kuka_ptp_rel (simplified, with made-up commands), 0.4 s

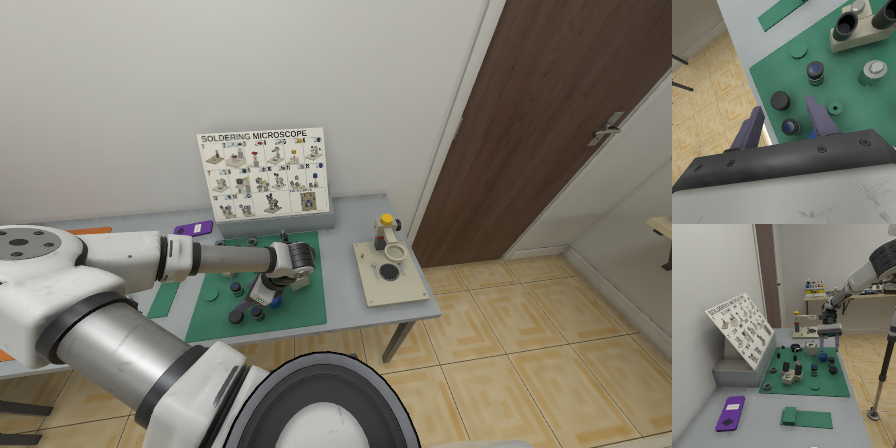R joints -65 110 119 138 116 97 -146, 564 192 108, 7 70 -71, 95 -25 -16, 58. Torso joints 634. Base. Camera 250 -10 678, 69 -9 -72, -13 -99 0

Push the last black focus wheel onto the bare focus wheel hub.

PTP_REL {A1 -8.24, A2 -5.52, A3 2.72, A4 -1.34, A5 9.80, A6 -0.43, A7 -5.37}
